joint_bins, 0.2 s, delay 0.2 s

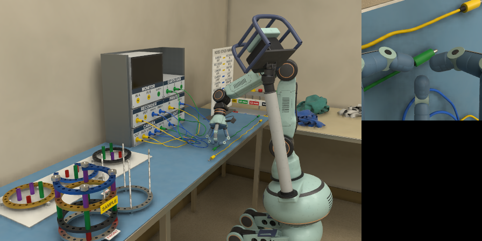R joints -11 -18 128 37 65 -52, 259 193 28, -15 57 -81, 74 61 29, 20, tips 0 -18 132, 16 9 133, -16 9 133. Torso joints 34. Base. Camera -363 1648 606, 47 -84 -28, -87 -49 0

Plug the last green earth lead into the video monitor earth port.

128 131 131 130 123 124 36 128 128 128 128 128 128 128 128 128 128 128 128 128
